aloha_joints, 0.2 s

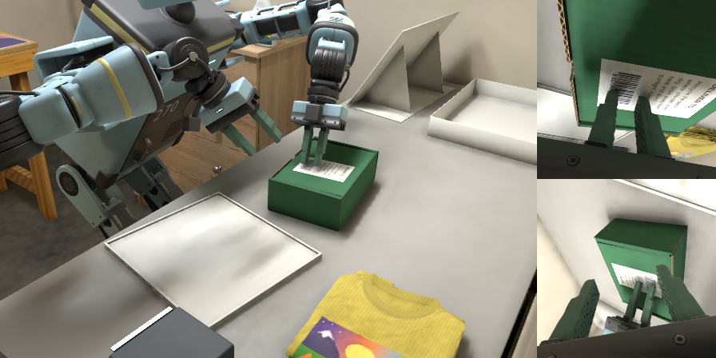R joints 137 72 -83 134 86 -67 -30, 474 -235 180, 57 34 -75, -80 2 -60, 60. L joints 139 12 -105 89 113 -49 -21, 524 -94 91, 8 -50 -86, 99 -1 10, 19. Torso joints 342. Base. Camera 859 -1009 591, -37 79 -49, 90 44 3
[2.434, 0.212, -1.838, 1.562, 1.973, -0.853, -0.370, 0.17, 2.388, 1.263, -1.444, 2.331, 1.502, -1.176, -0.525, 0.55, 0.342, 0.000, 0.000, 0.000]

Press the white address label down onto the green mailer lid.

[2.430, 0.206, -1.846, 1.559, 1.970, -0.852, -0.370, 0.17, 2.389, 1.262, -1.443, 2.328, 1.504, -1.177, -0.526, 0.55, 0.341, 0.000, 0.000, 0.000]
